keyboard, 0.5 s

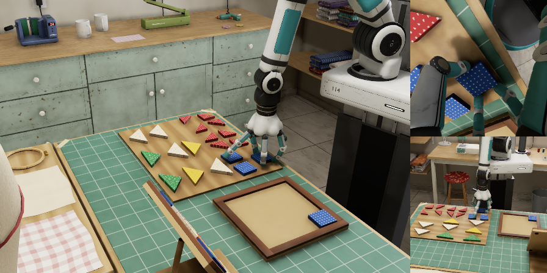R 185 703 1203, 0 100 0, 49 0 -87, 55, tips 0 -35 148, 112 -37 129, 21 29 147, -21 29 147, -113 -37 129. Base. Camera 727, 0 47 88, 100 -1 0

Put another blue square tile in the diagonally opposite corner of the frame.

> a2 r17 s3 e1 x16 thumb 0 1 -2 index -6 2 5 middle 0 -1 -1 ring 0 0 -2 little 8 3 7
